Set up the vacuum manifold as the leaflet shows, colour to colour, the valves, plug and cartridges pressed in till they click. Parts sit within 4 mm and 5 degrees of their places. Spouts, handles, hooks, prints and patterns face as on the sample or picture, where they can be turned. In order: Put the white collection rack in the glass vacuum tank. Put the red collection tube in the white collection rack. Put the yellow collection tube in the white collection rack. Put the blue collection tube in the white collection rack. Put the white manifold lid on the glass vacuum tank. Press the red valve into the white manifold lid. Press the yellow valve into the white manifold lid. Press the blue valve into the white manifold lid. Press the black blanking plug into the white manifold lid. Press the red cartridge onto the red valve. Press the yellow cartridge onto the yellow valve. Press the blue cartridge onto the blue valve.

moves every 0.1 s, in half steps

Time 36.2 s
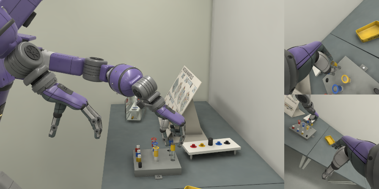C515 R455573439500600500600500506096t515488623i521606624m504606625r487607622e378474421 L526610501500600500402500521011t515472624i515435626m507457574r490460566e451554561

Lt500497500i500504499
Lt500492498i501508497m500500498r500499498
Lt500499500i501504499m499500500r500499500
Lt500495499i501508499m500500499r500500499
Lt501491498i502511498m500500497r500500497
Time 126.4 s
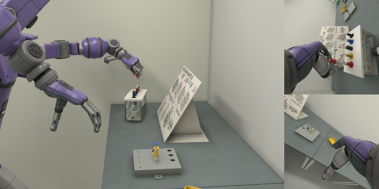C515 R453573449500600500600500506096t515488623i521606624m504606625r487607622e376475432 L496581661554583513452518586003t517467606i519442608m506457567r490459560e394542649

L503522500t501500500i500501500
L503522500t501501501i500500501
L504520501t500502500i500499500
L502518501t500503500i500499500
Li500499500
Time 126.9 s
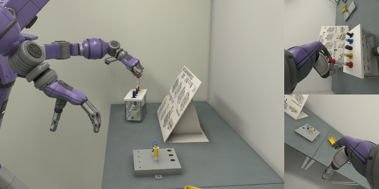C515 R453573449500600500600500506096t515488623i521606624m504606625r487607622e376475432 L496582660554583513452518586006t517469606i518440608m506456566r490459560e394543649

Li500499500
hold
L500522503t500498500m500501502
L502526504
L502524504m500501503
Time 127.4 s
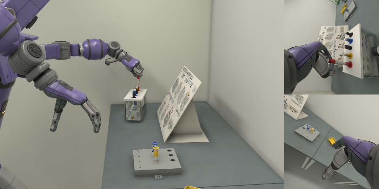C515 R453573449500600500600500506096t515488623i521606624m504606625r487607622e376475432 L497583660555583513452519586006t517469606i518439608m506456565r490459560e395543649

L500530503
L500536503
L499540504t501500500
hold
L501540506t501499500
L501540506
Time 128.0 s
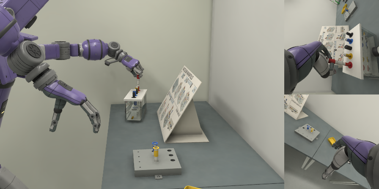C515 R453573449500600500600500506096t515488623i521606624m504606625r487607622e376475431 L497584660555583512452519586006t517469606i518439608m506455565r490459560e395544648

Lm500502505
Lt501502501i500498500
L499534504t500508501i499491500m500503509r500501503
L499526504t500508501m500502509r500501504
L499518504t499506501m500500511r500501504
L500512503t499502499m500500514r500500503
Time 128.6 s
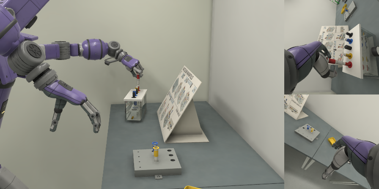C515 R453573449500600500600500506096t515488623i521606624m504606625r487607622e376475432 L496583661554583513452518586017t517476608i517431608m506457567r490460564e394543649

L502506501t500500499m500500514r500500502
L500504500t500499499m500500512
L498500499i500500499m499499509r500500501
L498492499m499500506
L501480498
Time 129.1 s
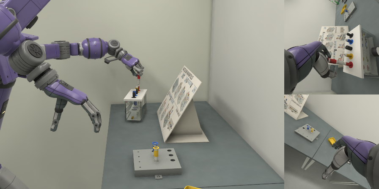C515 R453573449500600500600500506096t515488623i521606624m504606625r487607622e376475432 L496582660554583513452518586017t517476607i517431608m506457582r490460566e394543649

L501468496m500499498
L501450486m500499495
L503436470500498500500t500501500i500499500m500499494
L507444443500496500500
L509464420500494500500m500501498e481484506
